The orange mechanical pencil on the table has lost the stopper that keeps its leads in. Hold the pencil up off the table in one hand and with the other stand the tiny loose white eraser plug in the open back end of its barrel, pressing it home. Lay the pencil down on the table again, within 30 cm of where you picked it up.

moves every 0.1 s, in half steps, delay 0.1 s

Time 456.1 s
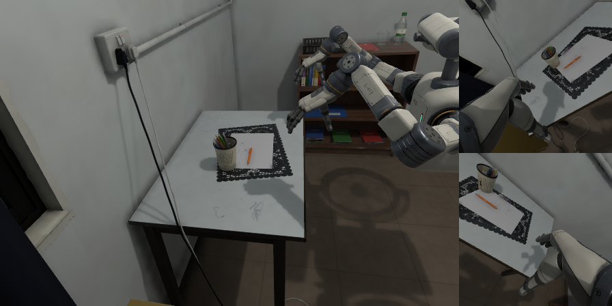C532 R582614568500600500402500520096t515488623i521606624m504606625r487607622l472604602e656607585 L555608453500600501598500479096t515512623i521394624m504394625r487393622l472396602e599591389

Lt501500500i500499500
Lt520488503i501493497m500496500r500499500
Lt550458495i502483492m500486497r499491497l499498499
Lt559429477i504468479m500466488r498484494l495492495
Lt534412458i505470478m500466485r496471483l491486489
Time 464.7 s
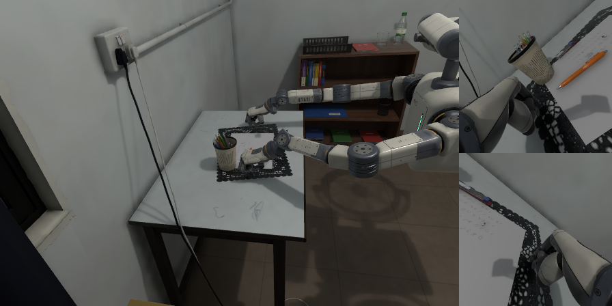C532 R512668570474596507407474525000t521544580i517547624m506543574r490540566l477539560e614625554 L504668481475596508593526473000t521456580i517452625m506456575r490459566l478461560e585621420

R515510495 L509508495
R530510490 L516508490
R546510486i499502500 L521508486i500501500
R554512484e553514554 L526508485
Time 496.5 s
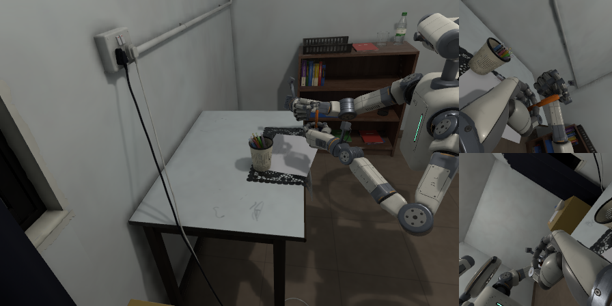C532 R575613499572479433431493428000t517536606i520550608m506545564r490542557l478541552e622644552 L574630502520491598598493479000t517465607i519446608m506455563r490457556l478458551e616655392

hold
hold
R502502499 Lt502488494i502511492
hold
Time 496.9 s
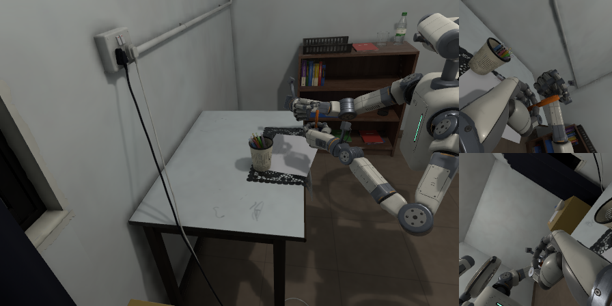C532 R575613499572479433431493428000t517536606i520550608m506545564r490542557l478541552e622644552 L574630502520491598598493479000t517465607i519446608m506455563r490457556l478458551e616655392

hold
hold
hold
hold
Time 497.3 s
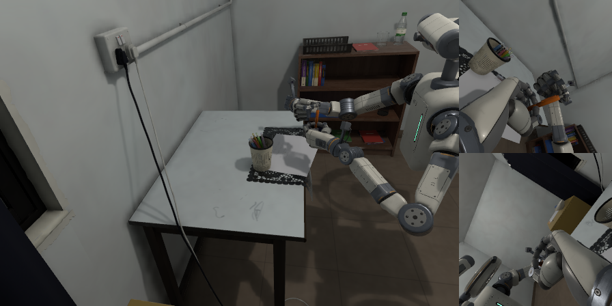C532 R575613499572479433431493428000t517536606i520550608m506545564r490542557l478541552e622644552 L574630502520491598598493479000t517465607i520446607m506455563r490457556l478458551e616655392

hold
R501498497
R503498497
Lt503488493i501510495
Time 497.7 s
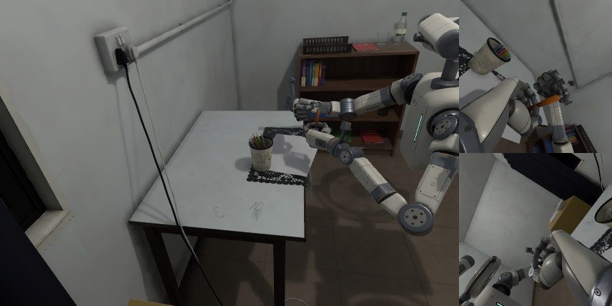C532 R575613499572479433431493428000t517536606i520550608m506545564r490542557l478541552e622644552 L574630502520491598598493479000t517465607i520447606m506455563r490457556l478458551e616655392

hold
hold
hold
hold
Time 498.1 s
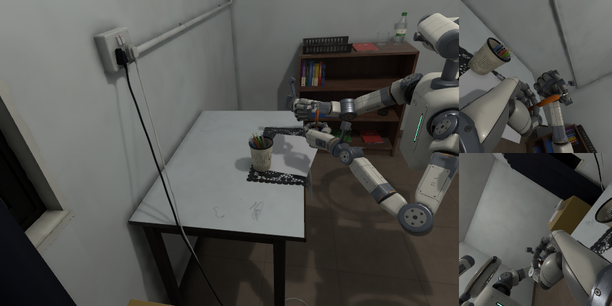C532 R575613499572479433431493428000t517536606i520550608m506545564r490542557l478541552e622644552 L574630502520491598598493479000t517465607i519447607m506455563r490457556l478458551e616655392

R501498496511500507500
R502496493517500513500
R501496496511500509500
R499498498505502502500
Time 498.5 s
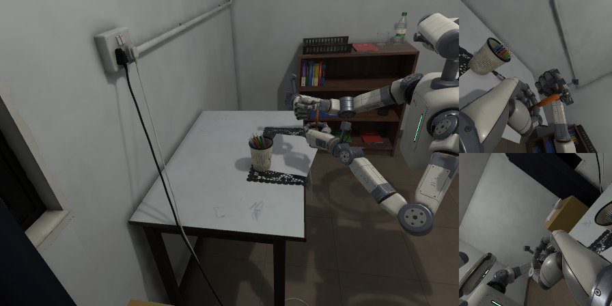C532 R575613498573489432431495427000t517536606i520550608m506545564r490542557l478541552e621642553 L574630502520491598598493479000t518465607i519447607m506455563r490457556l478458551e616655392

R500500500
R500500500500500500500 Lt502487492i501509495
hold
hold
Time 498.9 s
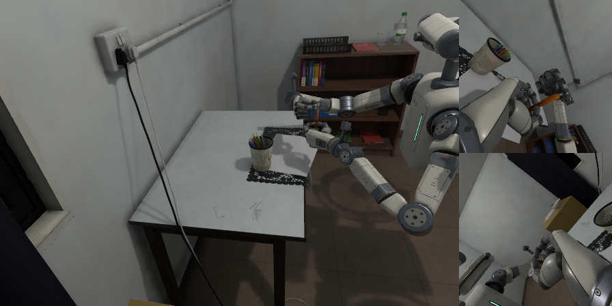C532 R575613498572489432431496428000t517536606i520550608m506545564r490542557l478541552e621641553 L574630502520491598598493479000t518465607i523448607m506455563r490457556l478458551e616655392

hold
hold
Lt503486491
hold
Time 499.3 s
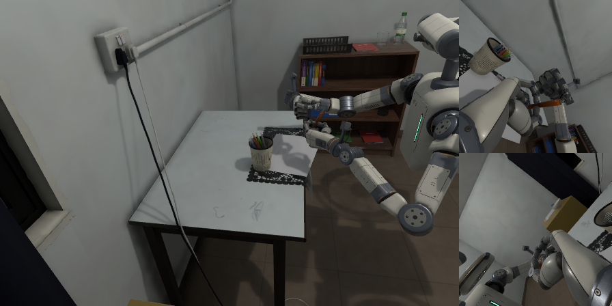C532 R575613498572489432431495428000t517536606i520550608m506545564r490542557l478541552e621641553 L574630502520491598598493479000t517465607i524448606m506455563r490457556l478458551e616655392

R502498499
hold
R500500500
Lt504486490i496509495
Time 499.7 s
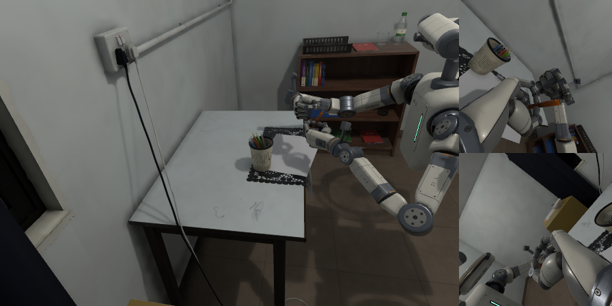C532 R576613498572489432431495428000t517536606i520550608m506545564r490542557l478541552e621641554 L574630502520491598598493479000t517465607i525448606m506455563r490457556l478458551e616655392

hold
R500492500
R500484500 Li498509496
R500482500
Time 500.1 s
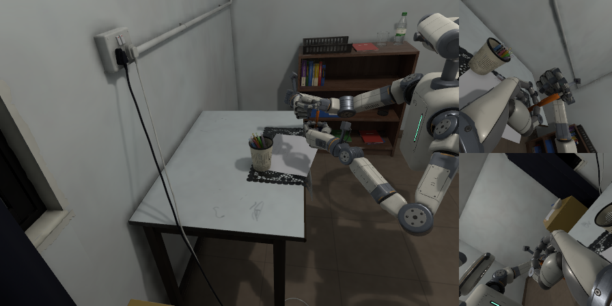C532 R575612498572489432431496428000t517536606i520550608m506545564r490542557l478541552e621641554 L574630502520491598598493479000t519465607i522447607m506455563r490457556l478458551e616655392

R500486500
R500492500 Lt503486490i500508496
hold
Li501507497
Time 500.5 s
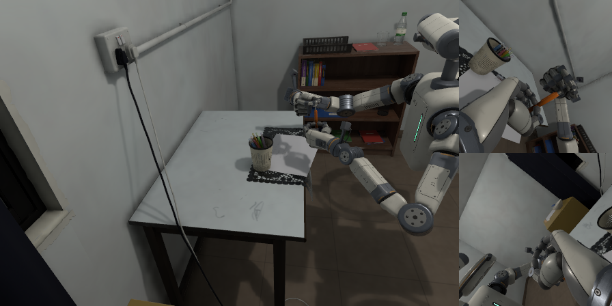C532 R576609498572490432431495428000t517536606i520550608m506545564r490542557l478541552e620640554 L574630502520491598598493479000t519465607i519447607m506455563r490457556l478458551e616655392

hold
hold
Lt502488491i501506498
Lt502489492i501505498
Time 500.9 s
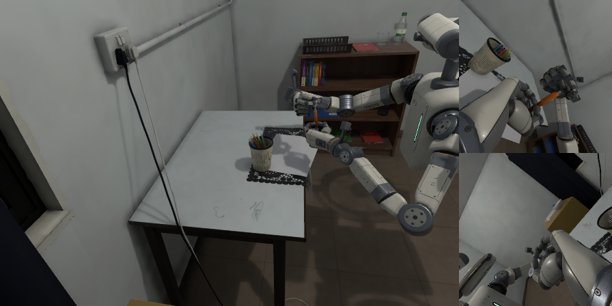C532 R576609498572489432431495428000t517536606i520550608m506545564r490542557l478541552e620640554 L574630502520491598598493479000t519465607i519447607m506455563r490457556l478458551e616655392

Lt502489493
Lt501490493
hold
Lt501490494i500505499
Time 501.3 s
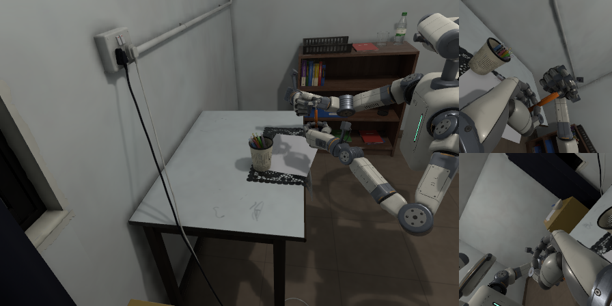C532 R576609498572489432431495428000t517536606i520550608m506545564r490542557l478541552e620640554 L574630502520491598598493479000t520465607i520447607m506455563r490457556l478458551e616655392

hold
Li500504499
hold
hold
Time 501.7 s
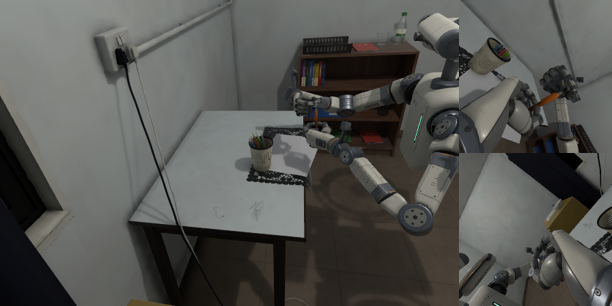C532 R576609498572489432431495428000t517536606i520550608m506545564r490542557l478541552e620640554 L574630502520491598598493479000t519465607i519446608m506455563r490457556l478458551e616655392

R491506505497500492500
R484514510495500485500
R488518508495498485500
R496516501497498491500
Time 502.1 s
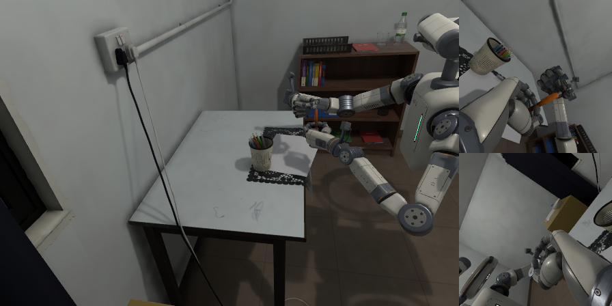C532 R573611499571482432431499428000t517536606i520550608m506545564r490542557l478541552e620641553 L574630502520491598598493479000t519465607i519446608m506455563r490457556l478458551e616655392

hold
R502502499
hold
hold
hold
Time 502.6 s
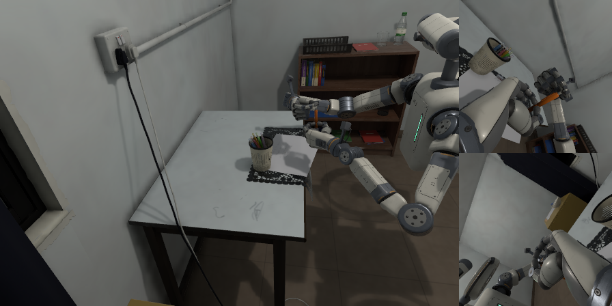C532 R573612499571480433431500427000t517536606i520550608m506545564r490542557l478541552e620642552 L574630502520491598598493479000t519465607i519446608m506455563r490457556l478458551e616655392

hold
hold
R500504500 Lt501491494
R500506500
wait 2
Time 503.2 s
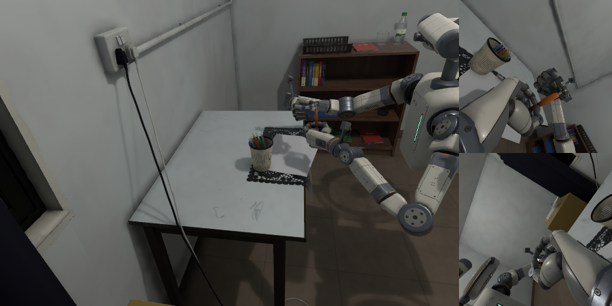C532 R573613499571480433431500427000t517536606i520550608m506545564r490542557l478541552e620642552 L574630502520491598598493479000t519465607i519446608m506455563r490457556l478458551e616655392

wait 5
R500502500
hold
R500502500
R500502500
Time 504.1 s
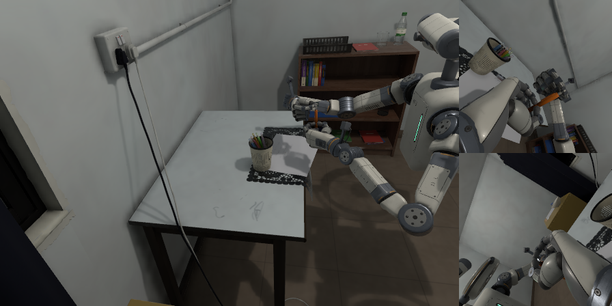C532 R573614499571480433431500427000t517536606i520550608m506545564r490542557l478541552e621642552 L574630502520491598598493479000t519465607i519446608m506455563r490457556l478458551e616655392

hold
R500502500
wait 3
R500498500
R500496500 Lt500490493
R500494500
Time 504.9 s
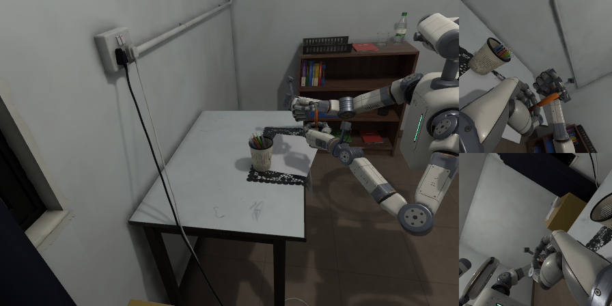C532 R573613499571480433431500427000t517536606i520550608m506545564r490542557l478541552e621642552 L574630502520491598598493479000t519465607i519446608m506455563r490457556l478458551e616655392

R501496502
R501500502
R500502500
hold
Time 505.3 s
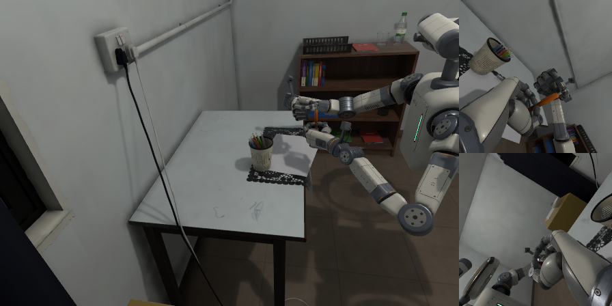C532 R574613499571480433431500427000t517536606i520550608m506545564r490542557l478541552e621642552 L574630502520491598598493479000t519465607i519446608m506455563r490457556l478458551e616655392

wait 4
R500502500
hold
R500504500
hold
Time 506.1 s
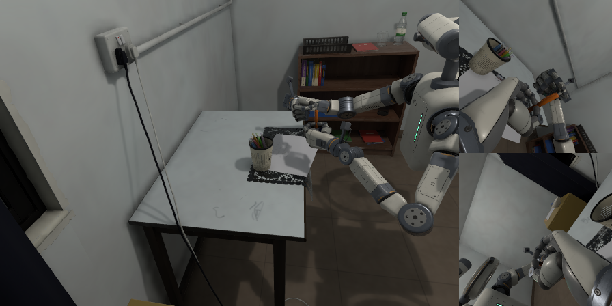C532 R573613499571480433431500427000t517536606i520550608m506545564r490542557l478541552e621642552 L574630502520491598598493479000t519465607i519446608m506455563r490457556l478458551e616655392

R500502500
R500502500
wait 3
R502502499
hold
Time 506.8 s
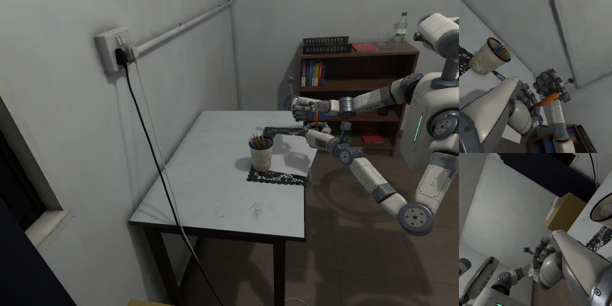C532 R573614499571480433431500427000t517536606i520550608m506545564r490542557l478541552e621642552 L574630502520491598598493480000t519465607i519446608m506455563r490457556l478458551e616655392

R500502500
hold
hold
R500496500
R500494500
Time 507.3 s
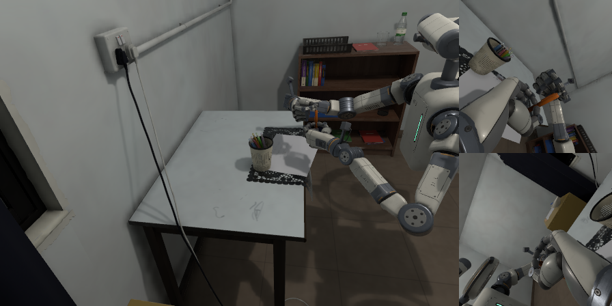C532 R574614499571480433431500427000t517536606i520550608m506545564r490542557l478541552e621642552 L574630502520491598598493480000t519465607i519446608m506455563r490457556l478458551e616655392

R500494500
hold
hold
R500502500
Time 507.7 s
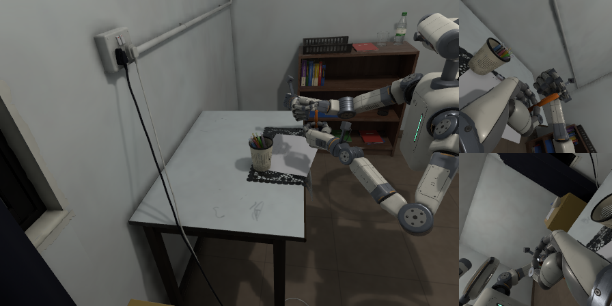C532 R574613499571480433431500427000t517536606i520550608m506545564r490542557l478541552e621642552 L574630502520491598598493479000t519465607i519446608m506455563r490457556l478458551e616655392

hold
hold
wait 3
R501500497
hold
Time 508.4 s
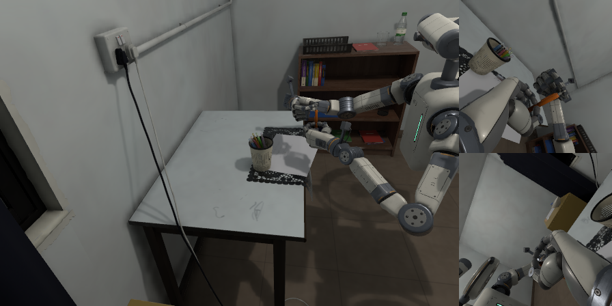C532 R574613499571480433431500427000t517536606i520550608m506545564r490542557l478541552e621642552 L574630502520491598598493479000t519465607i519446608m506455563r490457556l478458551e616655392

Rt501505498i500495497
hold
hold
hold
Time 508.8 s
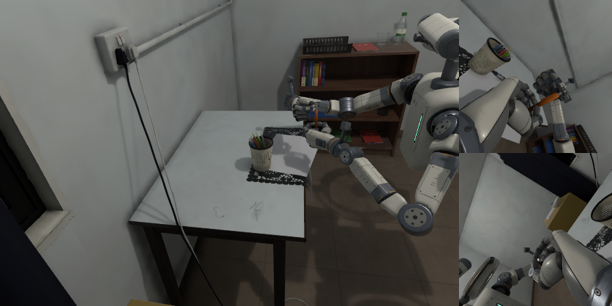C532 R574613499571480433431500427000t517536607i519550608m506545564r490542557l478541552e621642552 L574630502520491598598493479000t519465607i519446608m506455563r490457556l478458551e616655392

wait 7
Lt499491494
hold
hold
R499500503
hold
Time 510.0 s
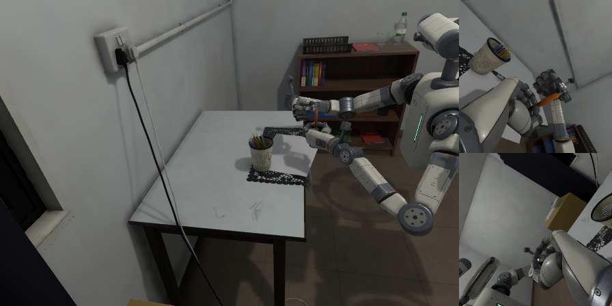C532 R574613499571480433431500427000t517536607i519550608m506545564r490542557l478541552e621642552 L574630502520491598598493479000t518465607i519446608m506455563r490457556l478458551e616655392

hold
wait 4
R502498499
R504498499
R502498499
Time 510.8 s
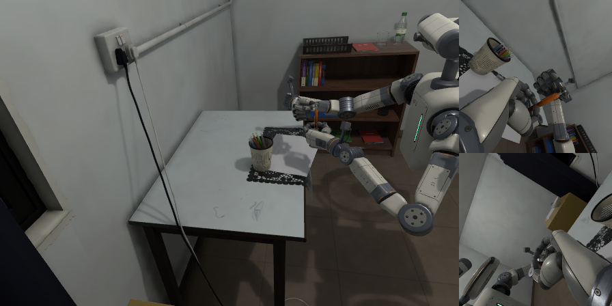C532 R574613499571480433431500427000t517536607i519550608m506545564r490542557l478541552e621642553 L574630502520491598598493479000t518465607i519446608m506455563r490457556l478458551e616655392

hold
R498500501
R498502501
hold
hold
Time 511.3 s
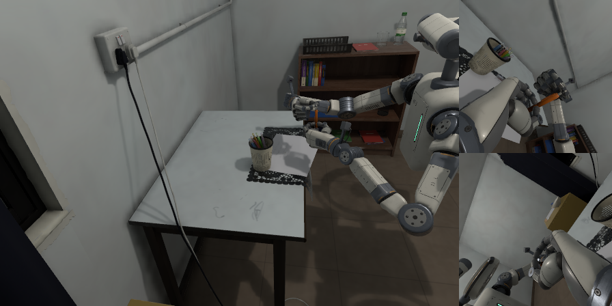C532 R574613499571480433431500427000t517536607i519550608m506545564r490542557l478541552e621642552 L574630502520491598598493479000t518465607i519446608m506455563r490457556l478458551e616655392

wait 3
R500502500
hold
R500504500
hold
R500502500
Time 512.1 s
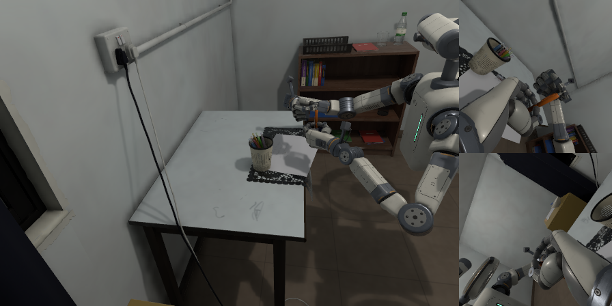C532 R574614499571480433431500427000t517536607i519550608m506545564r490542557l478541552e621642552 L574630502520491598598493479000t518465607i519446608m506455563r490457556l478458551e616655392

R500502500
hold
hold
hold
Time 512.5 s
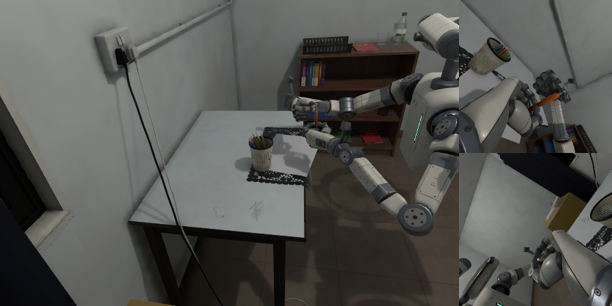C532 R574614499571480433431500427000t518536607i519550608m506545564r490542557l478541552e621642552 L574630502520491598598493480000t518465607i519446608m506455563r490457556l478458551e616655392

hold
hold
hold
R500502500
hold
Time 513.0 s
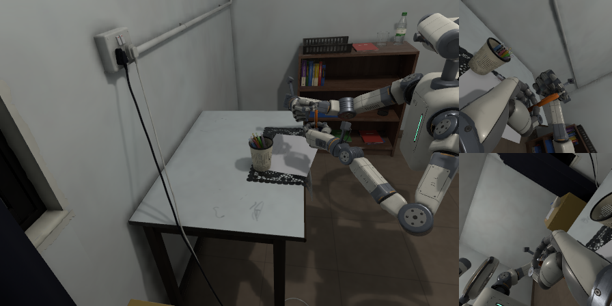C532 R574614499571480433431500427000t518536607i519550608m506545564r490542557l478541552e621643552 L574630502520491598598493479000t518465607i519446608m506455563r490457556l478458551e616655392

hold
hold
Rt499504498i501495496
hold
hold
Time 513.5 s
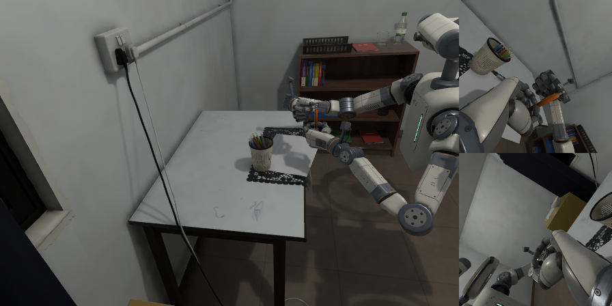C532 R574614499571480433431500427000t518536607i519550608m506545564r490542557l478541552e621643552 L574630502520491598598493479000t518465607i519446608m506455563r490457556l478458551e616655392

Rt500502499i501497498
Rt501500500i500500501
Rt500498500i499502501
Rt500495501i499504500
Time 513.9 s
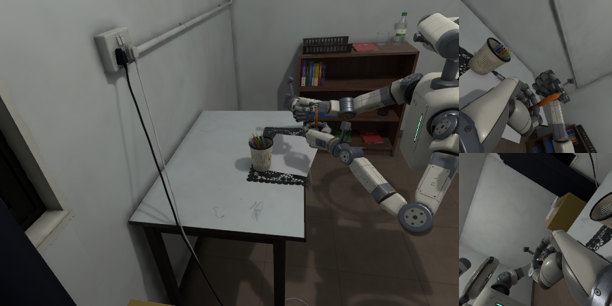C532 R574614499571480433431500427000t518536607i519550608m506545564r490542557l478541552e621643552 L574630502520491598598493479000t518465607i519446608m506455563r490457556l478458551e616655392

Rt499491501i498512500m500500502r500500502l500499502
Rt500497500m500499505l500499504
Rm500499504r500498506l500499503
Rt500502499m500499507r500499504l501499505
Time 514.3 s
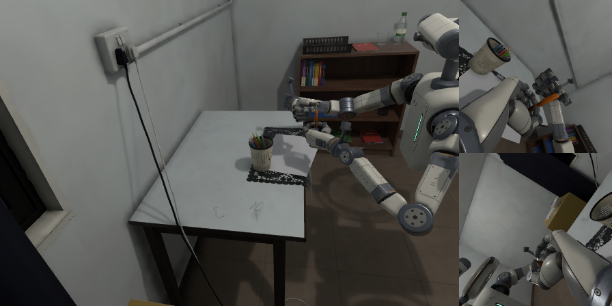C532 R574614499571480433431500427009t518529607i518560608m506544566r490542559l478540553e621643552 L574630502520491598598493479000t518465607i519446608m506455563r490457556l478458551e616655392

Rm500500506r500500504l501499504
Ri500500499r500500502l501499504
Rr500500502
Rm500500501
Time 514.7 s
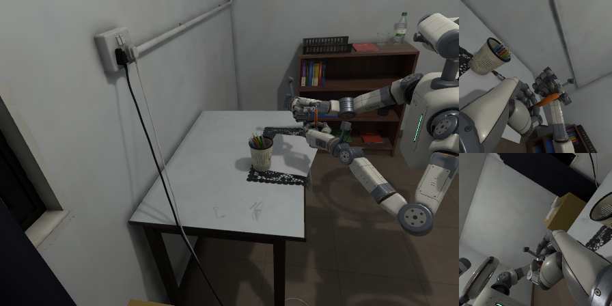C532 R574614499571480433431500427008t518531607i518563608m506544573r490541565l479539559e621643552 L574630502520491598598493479000t518465607i519446608m506455563r490457556l478458551e616655392

Rr500500502
Rr500499501
hold
R500494500
R501482502e499490509
R496478495
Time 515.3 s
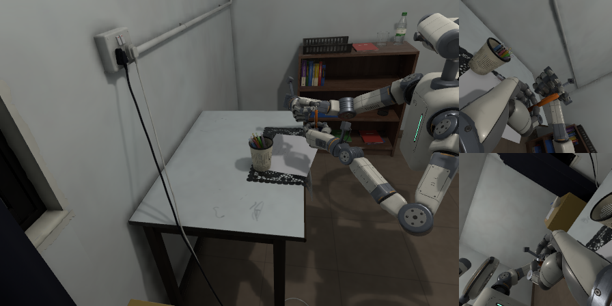C532 R574613499571480433431500427007t518531607i518563608m506543574r490540566l479539560e621643552 L574630502520491598598493479000t518465607i519446608m506455563r490457556l478458551e616655392

R491486480
R490496476
hold
R499502498
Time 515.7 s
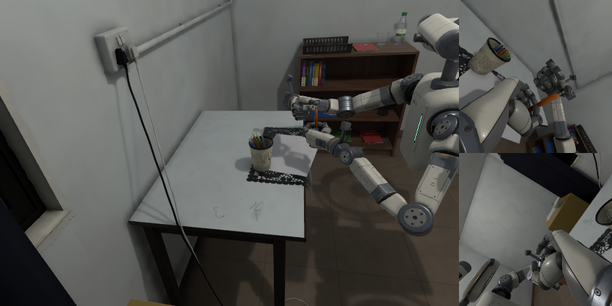C532 R572611496571480433432500427007t518531607i518563608m506543574r490540566l479539560e619641551 L574630502520491598598493479000t518465607i519446608m506455563r490457556l478458551e616655392

hold
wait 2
R499502498
R499504498
R501506497
